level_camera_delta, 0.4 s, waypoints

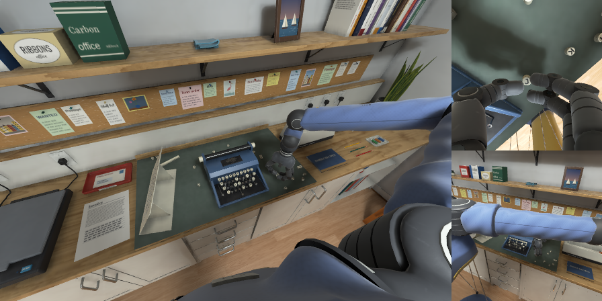R 287 735 531, 0 100 -1, 84 0 -54, 6, tips 0 -16 159, 15 14 161, -15 11 159. Base. Head -20 45. Camera 798, 0 71 70, 100 0 0

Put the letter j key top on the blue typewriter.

R458473487500490500499t500501500i500497498m500501501 B500500500 E500500
